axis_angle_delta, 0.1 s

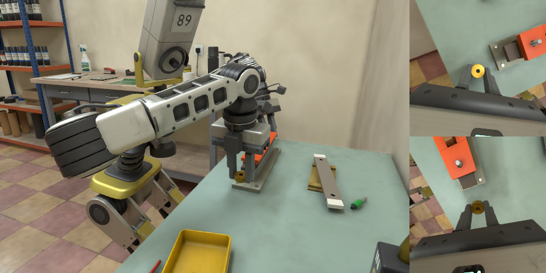R 360 -245 915, 2 12 -99, 98 -21 0, 27. L 382 126 883, 33 -28 -90, -64 -77 0, 27. Base. Camera 466 -777 1197, -32 89 -34, 94 33 -1

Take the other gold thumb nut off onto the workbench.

right position: -0.1 0.1 -3.4; rotation: -0.98 0.22 0.00 6.4; gripper: 0.0
left position: 0.0 0.0 -1.1; rotation: -0.66 -0.75 -0.05 0.8; gripper: 0.0
base: 0.0 0.0 0.0
